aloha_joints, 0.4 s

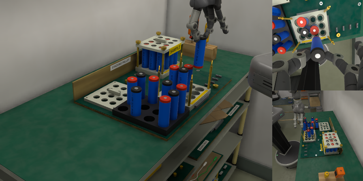R joints -67 22 -66 123 8 58 51, 477 56 279, 1 -4 -100, 18 -98 4, 30, tips 0 -27 175, 30 94 177, 0 26 178, -30 108 170. Torso joints 838. Base. Camera -393 843 623, 77 -45 -45, -50 -87 2
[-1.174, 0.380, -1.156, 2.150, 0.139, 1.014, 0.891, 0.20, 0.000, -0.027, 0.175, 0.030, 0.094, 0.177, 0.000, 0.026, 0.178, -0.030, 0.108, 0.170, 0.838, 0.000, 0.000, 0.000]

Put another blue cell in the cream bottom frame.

[-1.034, 0.481, -1.005, 2.186, 0.314, 0.878, 0.797, 0.10, 0.000, 0.000, 0.164, 0.030, 0.094, 0.177, 0.000, -0.015, 0.157, -0.030, 0.108, 0.170, 0.838, 0.000, 0.000, 0.000]
